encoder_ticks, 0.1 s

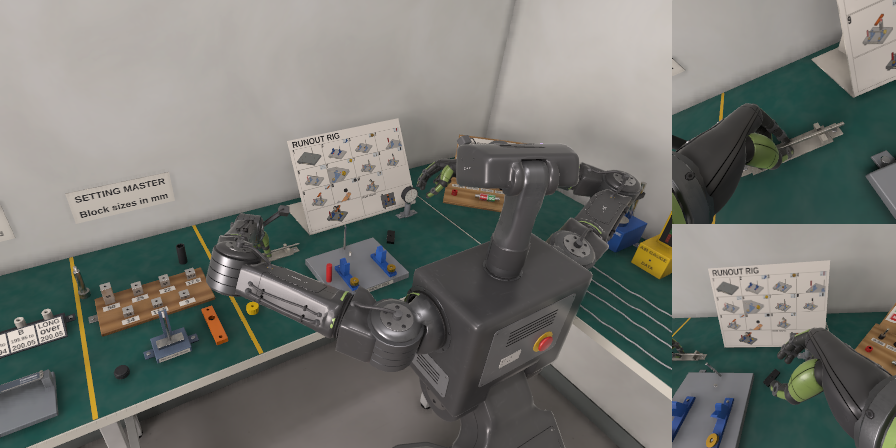R joints 109 75 -97 118 80 -49 79, 499 -230 202, 16 62 -77, 97 -26 0, 36, tips 15 21 124, 24 72 125, 7 73 125, -10 40 66, -21 39 59. L joints 99 39 -120 73 99 -28 40, 652 209 25, 0 -34 -94, -100 0 0, 0, tips 15 -39 124, 16 -55 125, 6 -44 65, -10 -42 58, -21 -41 53. Torso joints 364. Base. Camera -386 585 882, 71 -42 -57, -49 -87 2
3288,2898,942,3394,2959,1494,2949,36,15,21,124,24,72,125,7,73,125,-10,40,66,-21,39,59,3179,2493,678,2876,3170,1726,2501,0,15,-39,124,16,-55,125,6,-44,65,-10,-42,58,-21,-41,53,364,0,0,2048

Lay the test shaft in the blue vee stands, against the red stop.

3288,2899,942,3395,2959,1494,2949,36,15,21,124,24,72,125,7,72,125,-10,41,65,-21,39,59,3189,2497,681,2883,3169,1716,2504,0,16,-46,122,17,-49,123,6,-44,65,-10,-43,58,-21,-41,53,364,0,0,2048
